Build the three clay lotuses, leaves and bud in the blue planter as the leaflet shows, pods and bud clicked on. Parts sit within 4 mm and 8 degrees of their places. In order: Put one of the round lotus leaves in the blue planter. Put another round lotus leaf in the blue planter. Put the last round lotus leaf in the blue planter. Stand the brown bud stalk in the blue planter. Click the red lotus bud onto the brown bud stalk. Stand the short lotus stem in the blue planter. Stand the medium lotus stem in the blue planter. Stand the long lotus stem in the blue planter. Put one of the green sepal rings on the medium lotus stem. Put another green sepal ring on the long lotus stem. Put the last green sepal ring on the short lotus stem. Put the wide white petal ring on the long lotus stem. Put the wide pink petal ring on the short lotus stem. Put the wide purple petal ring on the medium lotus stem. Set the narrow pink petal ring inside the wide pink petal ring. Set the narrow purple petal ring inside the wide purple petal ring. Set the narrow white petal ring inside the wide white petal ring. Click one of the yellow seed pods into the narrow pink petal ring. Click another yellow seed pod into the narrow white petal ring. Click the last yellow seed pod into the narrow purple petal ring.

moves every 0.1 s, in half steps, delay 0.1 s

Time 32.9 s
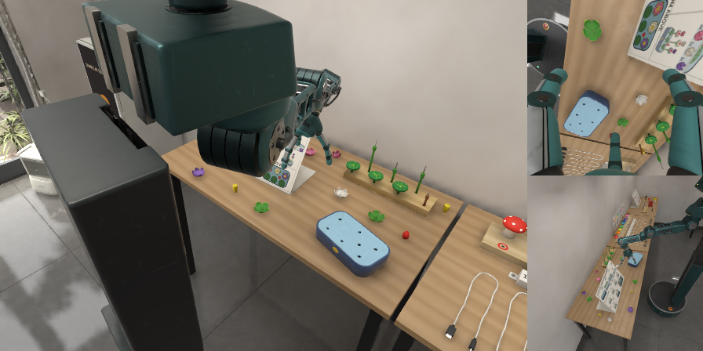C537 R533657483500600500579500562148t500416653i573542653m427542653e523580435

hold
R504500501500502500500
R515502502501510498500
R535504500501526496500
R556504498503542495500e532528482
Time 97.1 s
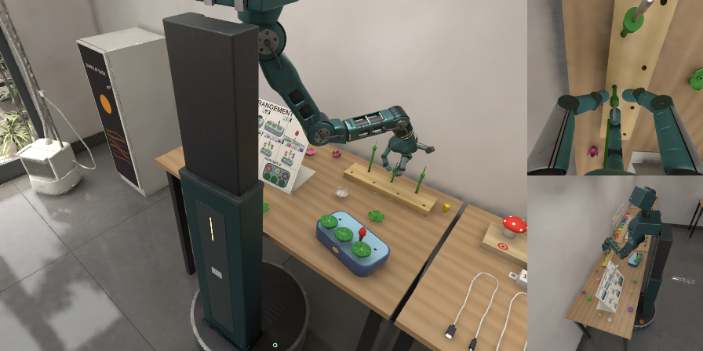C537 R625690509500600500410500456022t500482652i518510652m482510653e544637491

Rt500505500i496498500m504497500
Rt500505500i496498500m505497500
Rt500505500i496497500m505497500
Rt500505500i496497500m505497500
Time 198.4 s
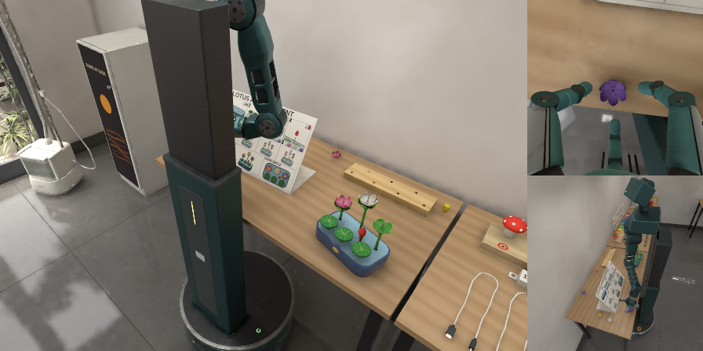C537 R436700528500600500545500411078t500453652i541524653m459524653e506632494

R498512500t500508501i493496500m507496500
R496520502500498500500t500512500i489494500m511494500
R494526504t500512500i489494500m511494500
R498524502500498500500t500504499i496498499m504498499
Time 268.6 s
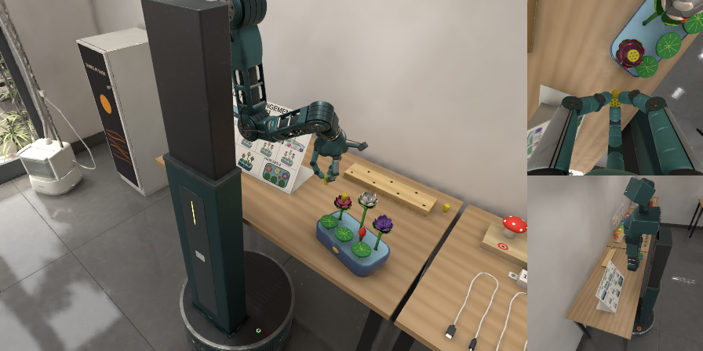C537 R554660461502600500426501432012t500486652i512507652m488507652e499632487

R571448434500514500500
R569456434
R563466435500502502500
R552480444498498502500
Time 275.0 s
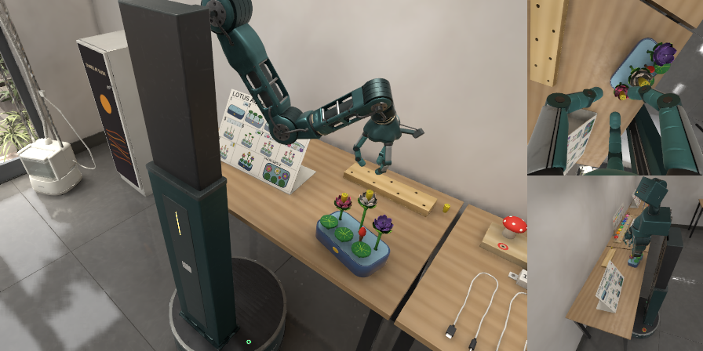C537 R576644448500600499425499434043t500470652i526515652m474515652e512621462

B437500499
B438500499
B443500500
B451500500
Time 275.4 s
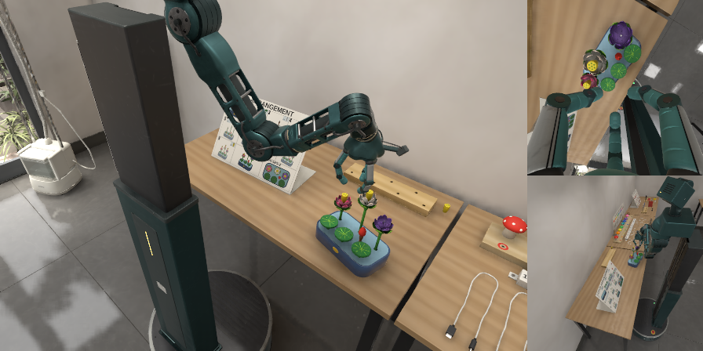C537 R559644427500600500425500434043t500470652i526515652m474515652e496621442

B461500500
B473500499
B487500500
B497500498
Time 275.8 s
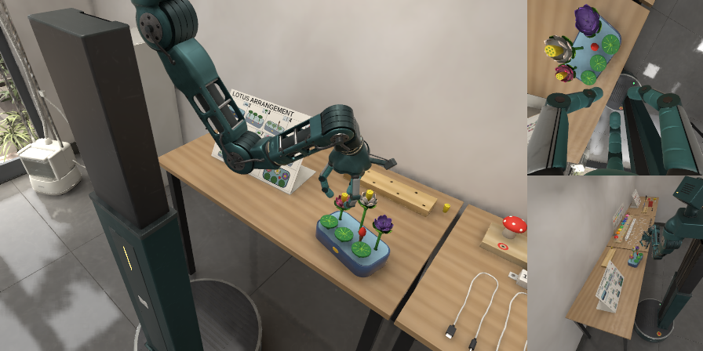C537 R550644417500600500424500434043t500470652i526515652m474515652e488621432

B500500492
B499500483
B498500474
R495498492 B497500466
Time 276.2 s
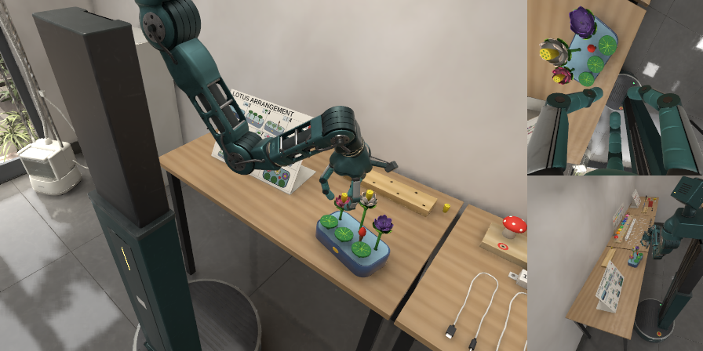C537 R550644413499600499422499438043t500470652i526515652m474515652e487621429

B496500459
B495500453
B494500446
R500500500 B494500440
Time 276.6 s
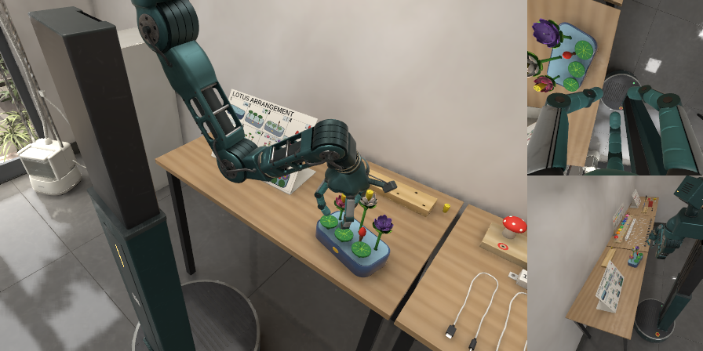C537 R544644395500600500414499449043t500470652i526515652m474515652e484621420

B494500435
B493500430
B492501426
B492501422
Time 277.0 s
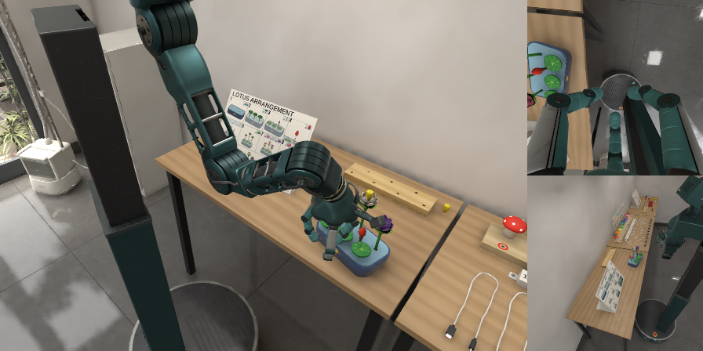C537 R530644371499600500405499468043t500470652i526515652m474515652e477621408

B492501420
B492501417
B492501416
B492501416
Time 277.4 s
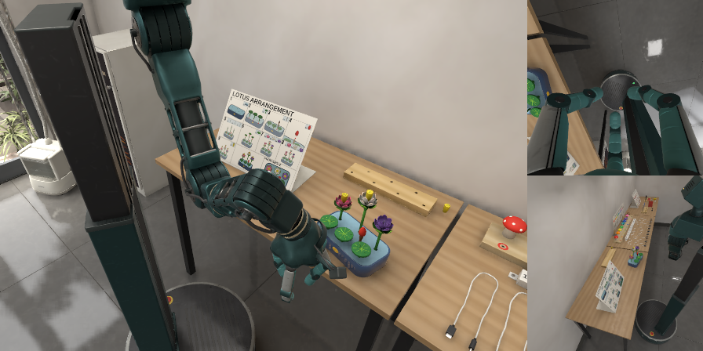C537 R508644347499600500400499492043t500470652i526515652m474515652e466621396

B492501416
B492501417
B492501419
B492501422
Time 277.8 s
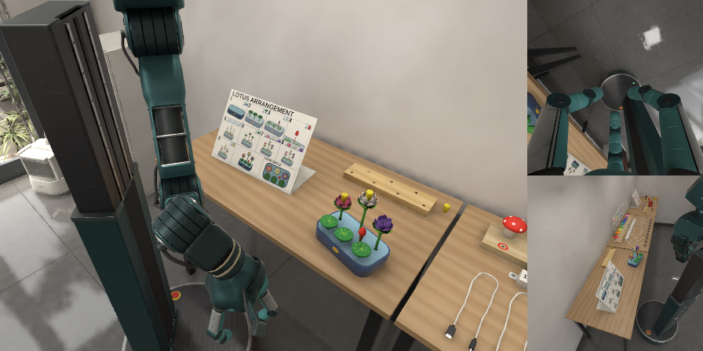C537 R481644329499600500401499517043t500470652i526515652m474515652e452621387

B492501425
B493501429
B494501434
B494501440
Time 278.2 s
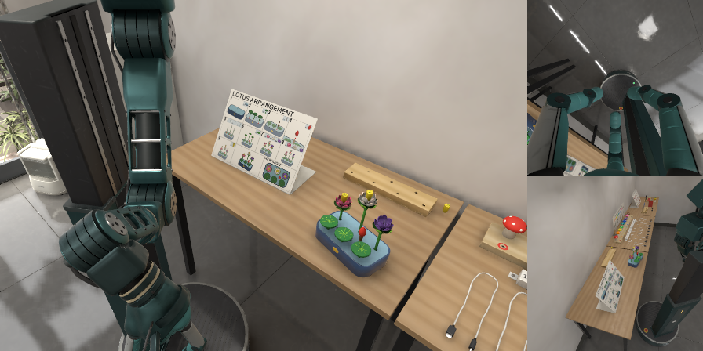C537 R454644319500600500407500538043t500470652i526515652m474515652e438621382

B494500446
B495500452
B496500458
R502500501 B497500465
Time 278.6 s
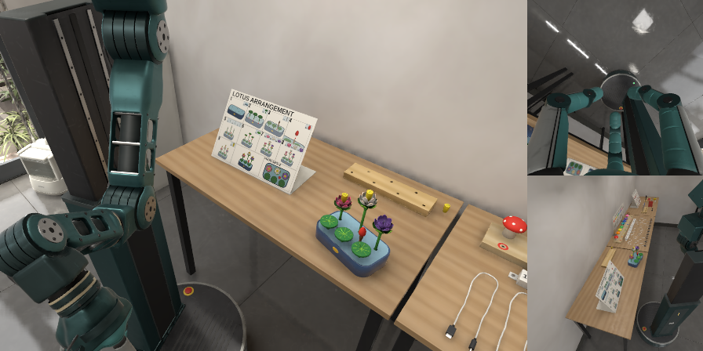C537 R435644316500600500414500551043t500470652i526515652m474515652e429621380

B498500473
B499500481
R504500501 B499500489
B500500497
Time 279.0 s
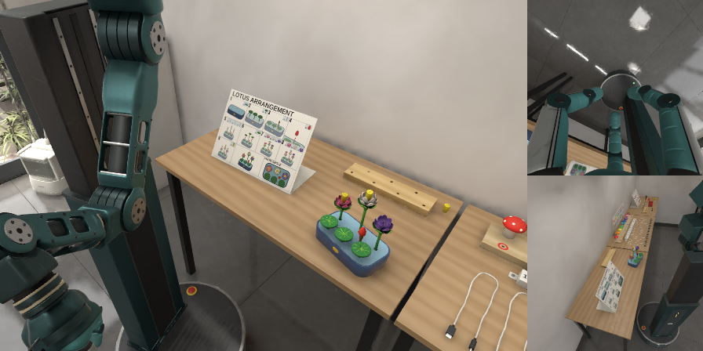C537 R427644315500600500417500556043t500470652i526515652m474515652e425621380

B504500506
B509500516
B515501525
B520501533
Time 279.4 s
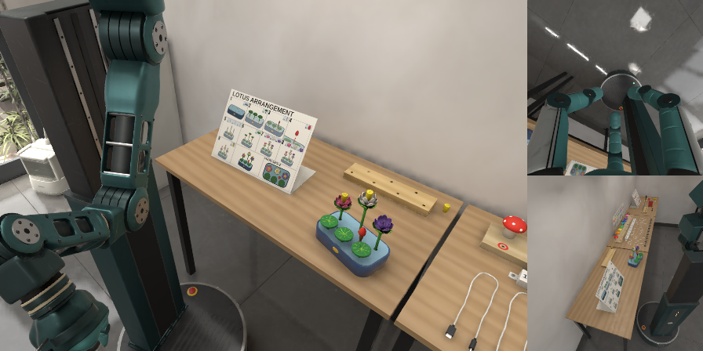C537 R435644315500600500415500553043t500470652i526515652m474515652e430621379

B526501539
R506500500 B530501546
B535502554
B538502562
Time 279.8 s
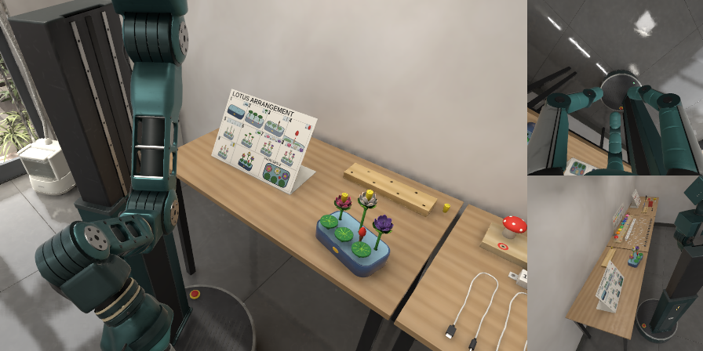C537 R464644314500600500408500540043t500470652i526515652m474515652e450621377

R504500501 B542503567
B545503571
B547503575
B549504578
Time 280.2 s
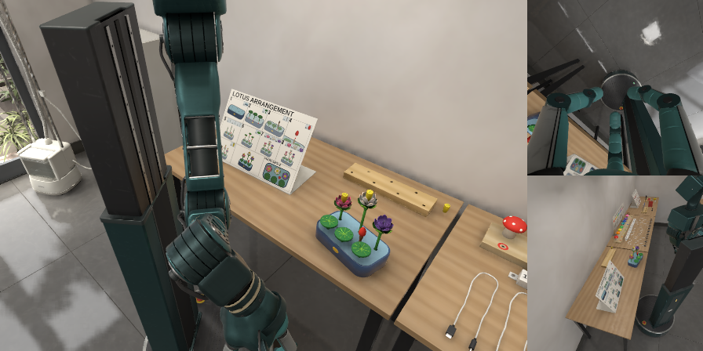C537 R506644320499600500402499520043t500470652i526515652m474515652e479621379

B551504582
B552504582
B551504582
B551504581
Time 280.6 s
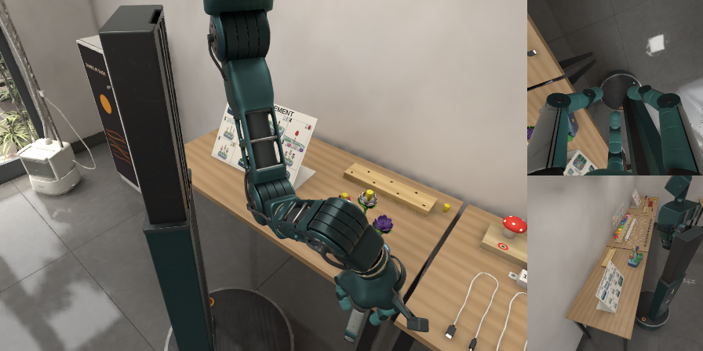C537 R553644339499600500400499495043t500470652i526515652m474515652e512621390

B550504579
B548504577
B545504574
B543504568
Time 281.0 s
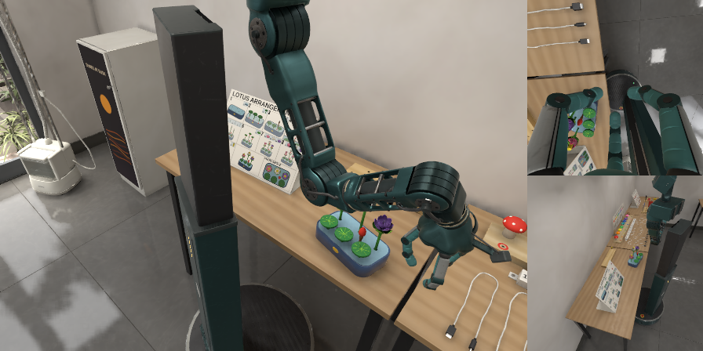C537 R591644367499600500404499472043t500470652i526515652m474515652e540621407

B540503562
B536503555
B531502549
B527502542
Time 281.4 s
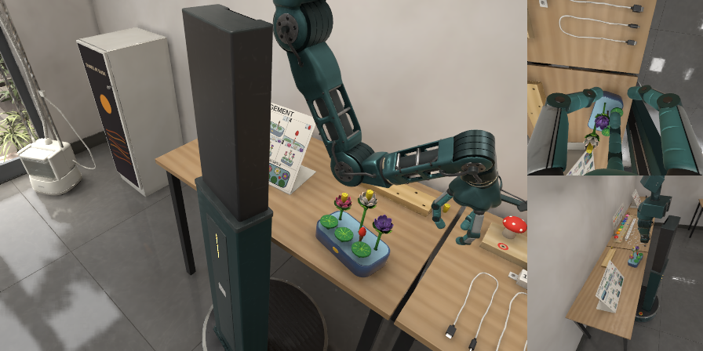C537 R616644394499600499411499455043t500470652i526515652m474515652e557621423

R495498498 B522502534
B517501525
R497500497 B512501516
R497500495 B506501509
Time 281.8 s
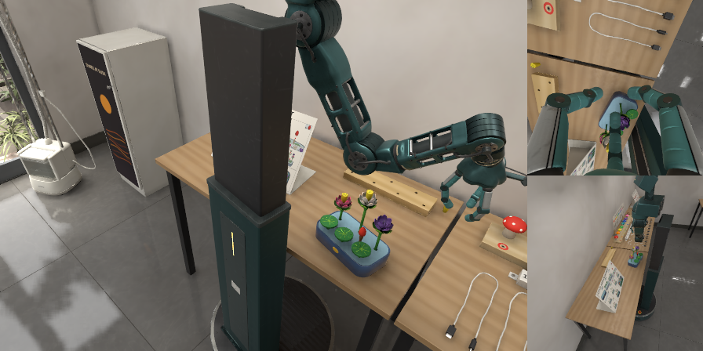C537 R625644408499600499415499448043t500470652i526515652m474515652e565621433

hold
hold
hold
hold
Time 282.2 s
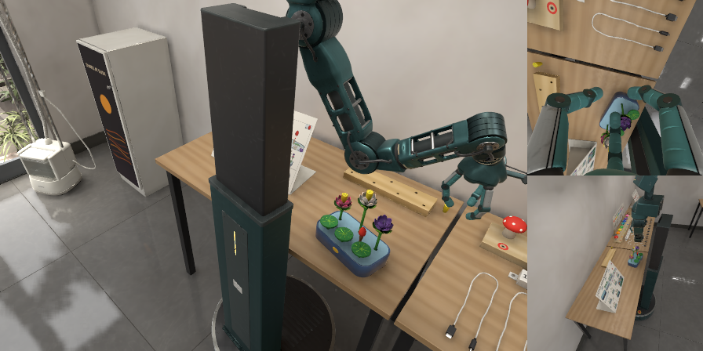C537 R625644408500600500415500448043t500470652i526515652m474515652e565621433

hold
hold
hold
hold
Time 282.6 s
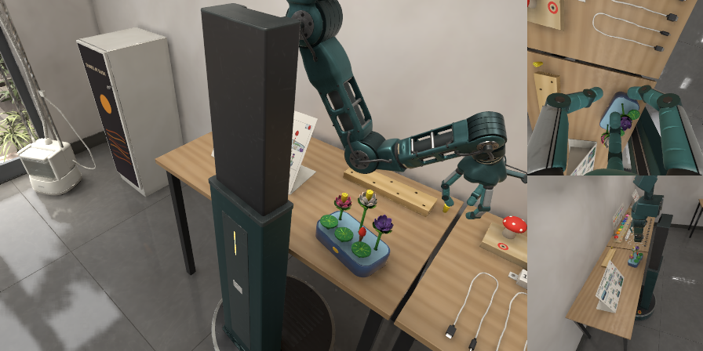C537 R625644409500600500415499448043t500470652i526515652m474515652e565621433

hold
R500504500 B500500500
R500518502e500518500
R500534502e500536500
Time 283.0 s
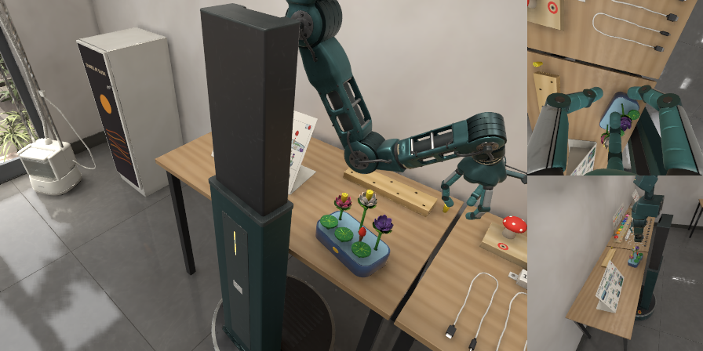C537 R625646409500600500415500447043t500470652i526515652m474515652e565622433

R500546500e500546500
R500550498e498546500
R500548500e498544500
R500538500e500540500
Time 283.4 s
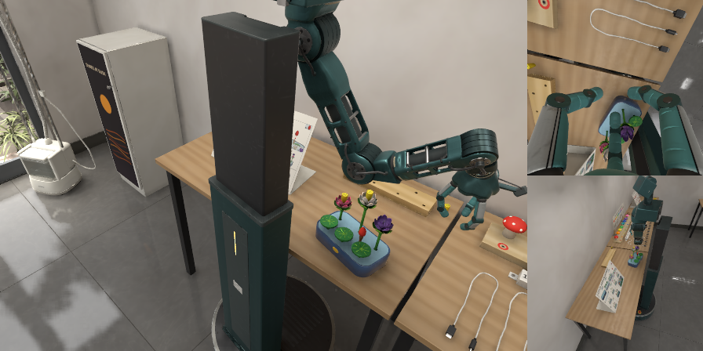C537 R625656409499600500415499448043t500470652i526515652m474515652e565632433

R500522500e503530497
hold
hold
hold
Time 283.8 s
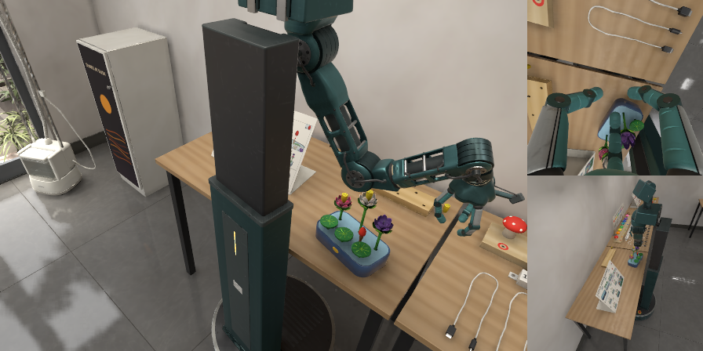C537 R625659409500600500415499447043t500470652i526515652m474515652e565636433

hold
hold
R504498507
R508498516500502500500
R518506531500504500500
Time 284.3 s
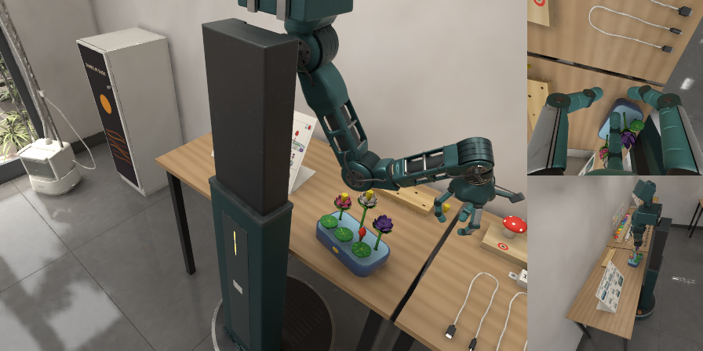C537 R626659410500600500415499448043t500470652i526515652m474515652e566636434

R528518545500506500500
R539528562500508500500
R546536577500510498500
R550542584500510498500
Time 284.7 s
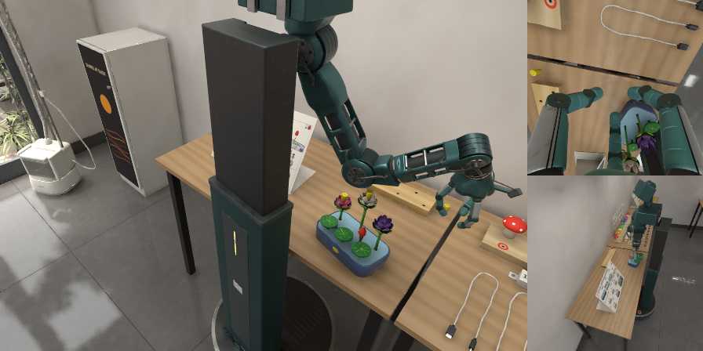C537 R634664423499600500412499453043t500470652i526515652m474515652e567637441

R551546586502510500500
R553546586502512500500
R552546584500512498500
R552546584500510498500
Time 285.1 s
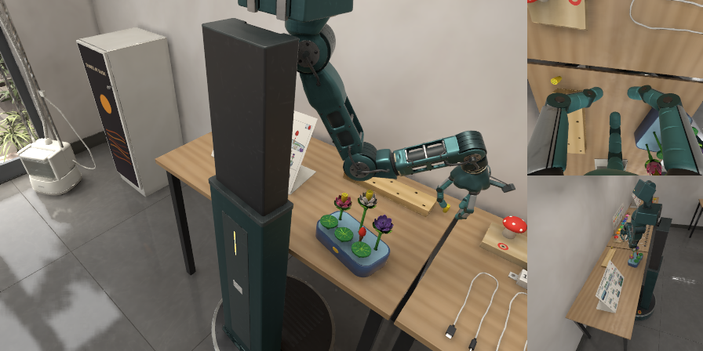C537 R645674441499600500408499461043t500470652i526515652m474515652e569638450

R551548586500510498500
R551548586500512498500
R551548586501512498500
R550548582501510498500
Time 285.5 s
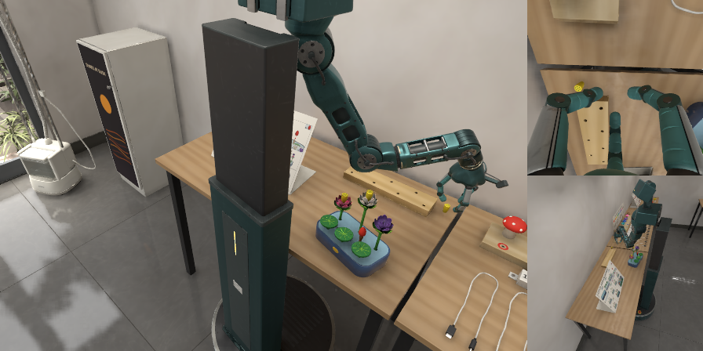C537 R656685459499600500405499468043t500470652i526515652m474515652e574636458

R546548575500510498500
R539544562500508498500
R528538546501506498500
R517530527501504498500
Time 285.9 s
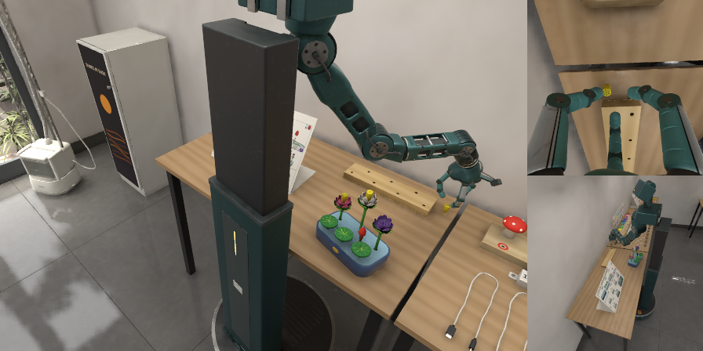C537 R664694473499600500404499474043t500470652i526515652m474515652e582630464

R507522513
R501510504500502498500
hold
R500500500
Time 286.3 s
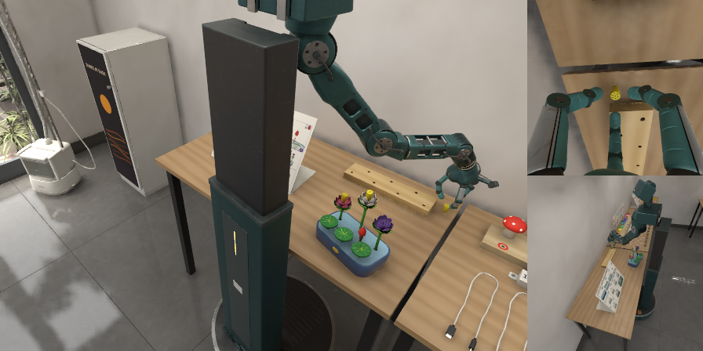C537 R665697475500600500403500475043t500470652i526515652m474515652e583629465

hold
Rt500502500i498499500m502499500
R500504500t500504500i496498500m504497500
R498512500
R497520503t500504500i496498500m504497500
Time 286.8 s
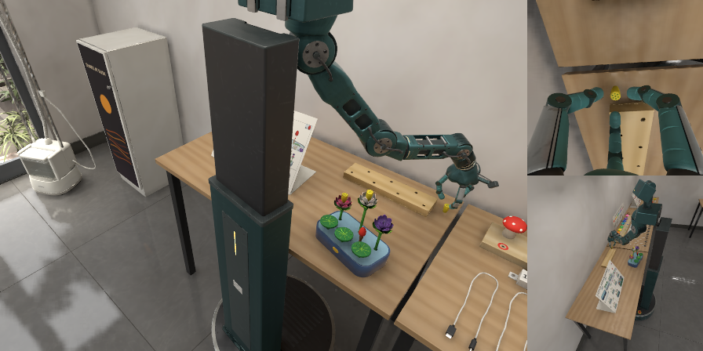C537 R665698475500600500403500475038t500473652i524514652m476514653e583629465

R497526503t500504500i496498500m504497500
R499522502t500504500i496498500m504497500
R500516500t500504500i496498500m504497500
Rt500504501i496498500m505497500
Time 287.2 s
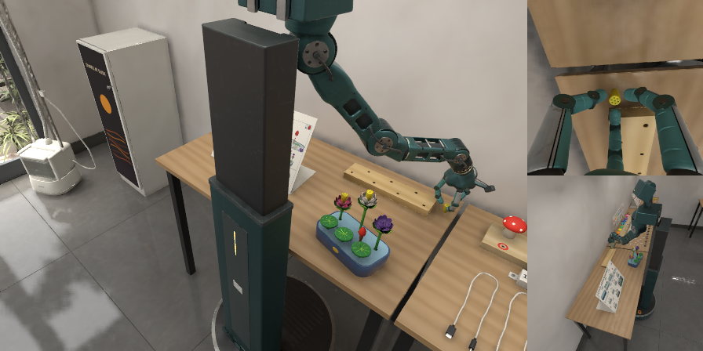C537 R664703475500600500403500475028t500478652i520511652m481511653e584628466

Rt500504501i496498500m505497500
Rt500504500i496498500m505497500
R498500500t500506500i496497500m505497500
Rt500506500i496497500m505497500
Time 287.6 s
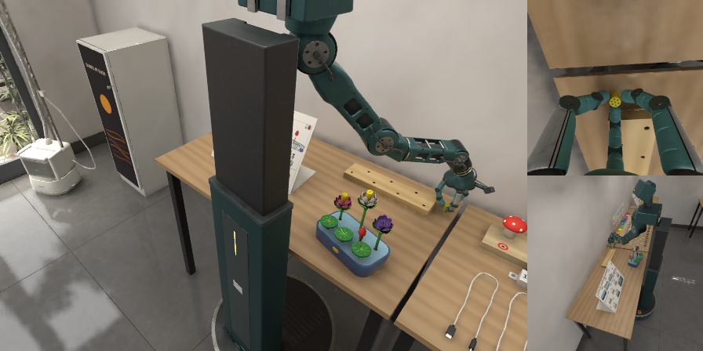C537 R664703475500600500403500475018t500482653i516509653m486508653e584628465

Rt500501499i498499499m502499499
R500500500500498500500t500509495i488493493m513493492
Rt500517490i477487485m523487484
R500494500t500523486i472484479m528484478
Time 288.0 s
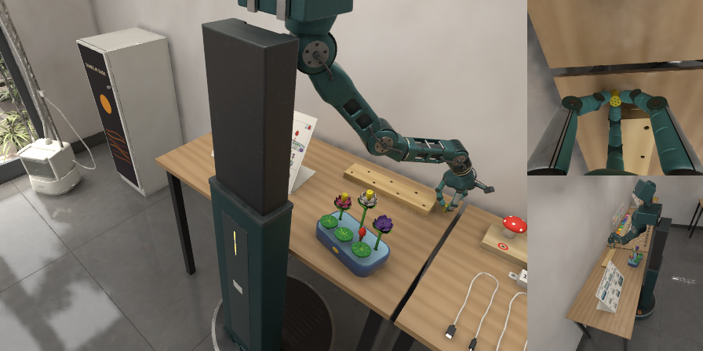C537 R664703475500600500403500474014t500484652i514508652m488507652e584629465

R500486500
R496472499
R488458495498502499500i473485481m527485480
R470450487496502499500t500521488
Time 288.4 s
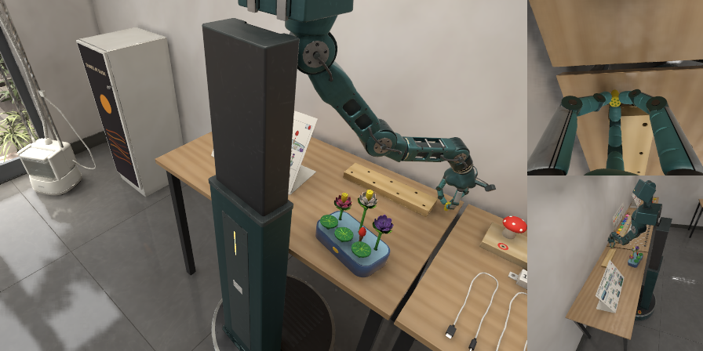C537 R664699475500600500403500474012t500485652i513508652m489507652e581631465

R451448477496502499500
R435450463498506499500
R426450451500510500500
R424452443503510503500
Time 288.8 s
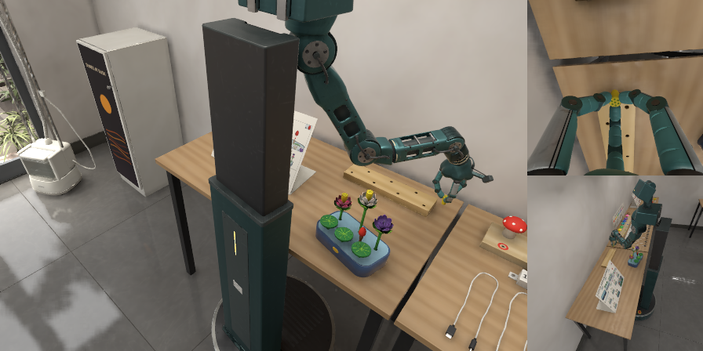C537 R653688469502600498403502478012t500485652i513508652m489507652e567640462

R425454439505510505500
R424454437503512503500
R423456439501514504500
R423458439501514504500
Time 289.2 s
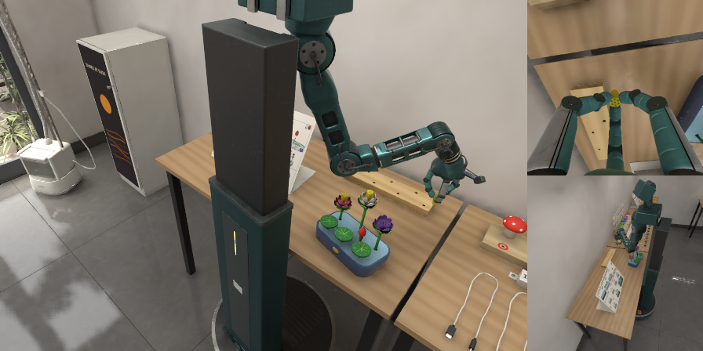C537 R636678456502600500401502486012t500485652i513508652m489507652e556645458

R423458439500514502500
R423458439499514502500
R422458437499512502500
R422460437501510504500
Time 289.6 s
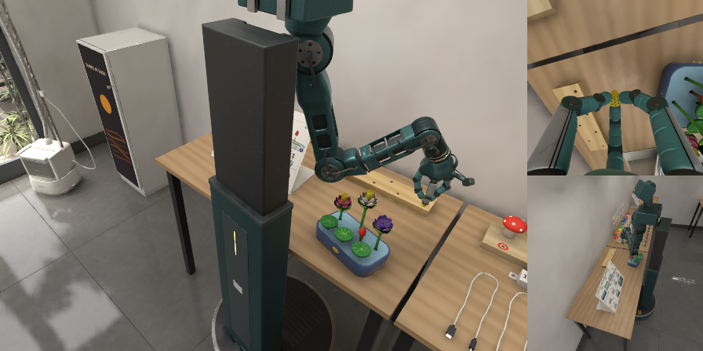C537 R620668443501600500400501496012t500485652i513508652m489507652e547647455

R424460437503510505500
R422462437506510507500
R420464438506510507500
R420470444501512504500
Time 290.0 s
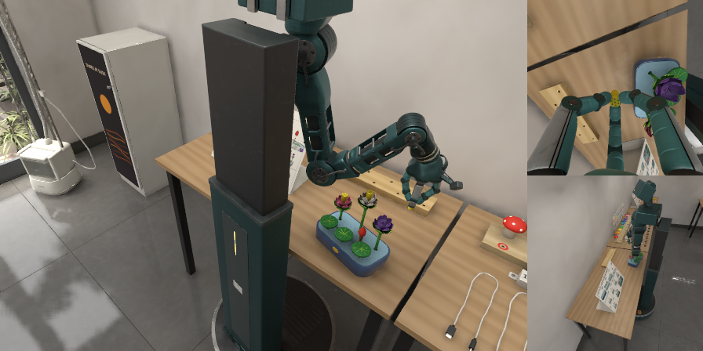C537 R603660430499600503400499504012t500485652i513508652m489507652e544647451

R424476453498512500500
R436486467496512499500
R449496478494510500500
R468504487494506500500
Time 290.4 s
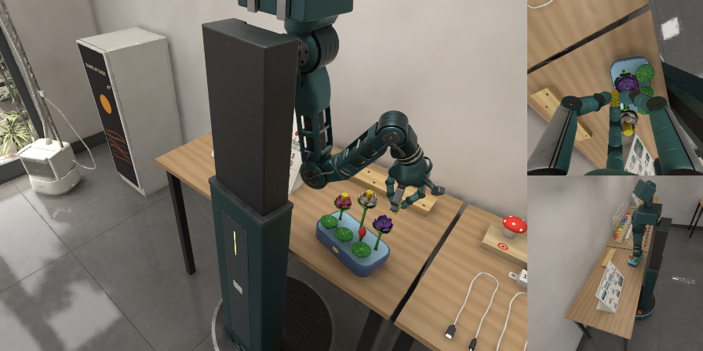C537 R588655422500600502401500513012t500485652i513508652m489507652e538648451

R484510494
R495508497
hold
hold
